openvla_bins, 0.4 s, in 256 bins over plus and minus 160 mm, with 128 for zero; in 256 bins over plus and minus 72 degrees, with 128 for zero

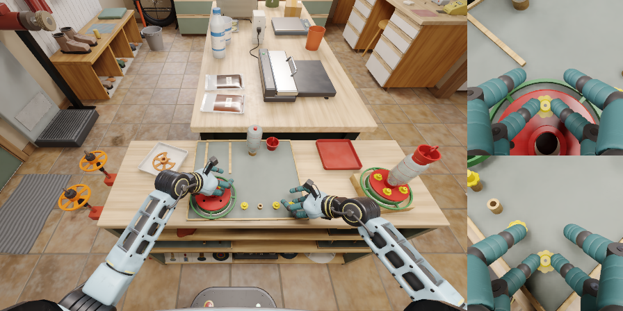R 195 152 681, -50 8 86, 67 -59 45, 36, tips 19 -26 131, 19 26 131, -19 13 132, -19 -12 132. L -38 86 702, 53 6 85, 67 59 -46, 36, tips 19 26 131, 19 -26 131, -19 -12 132, -19 13 132. Base. Head 0 53. Camera 685, 0 -61 -80

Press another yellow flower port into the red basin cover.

128 128 128 128 128 128 82 128 128 128 128 128 128 128 128 128 128 128 128 128 126 126 128 128 128 82 128 128 128 128 128 128 128 128 128 128 128 128 128 128 128 128 128
